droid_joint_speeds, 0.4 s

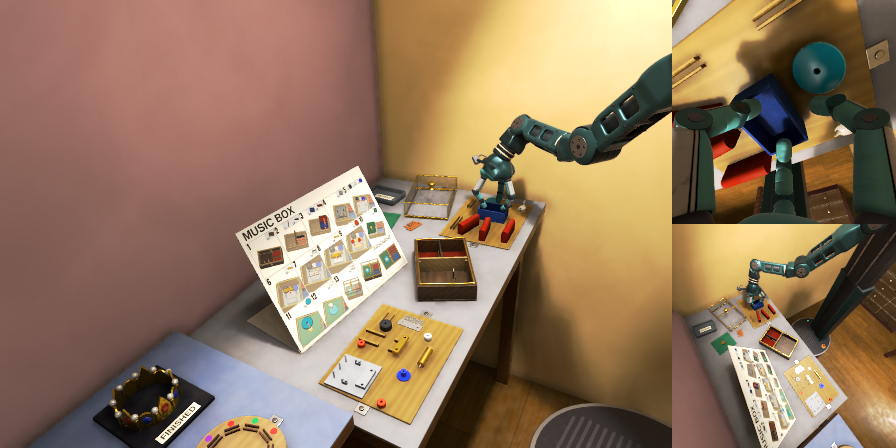R joints 32 35 54 39 -80 103, 540 -213 43, -1 0 -100, -75 -66 1, 54, tips 0 -35 151, 33 19 152, -28 16 151. Torso joints 763. Base. Camera -16 1024 734, 63 -61 -48, -73 -67 -10

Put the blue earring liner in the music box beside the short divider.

[0.00, -0.02, 0.32, -0.03, -0.24, 0.19, 0.46, 0.000, -0.006, 0.000, 0.000, 0.000, 0.000, -0.011, 0.007, 0.001, 0.000, 0.000, 0.000, 0.000]
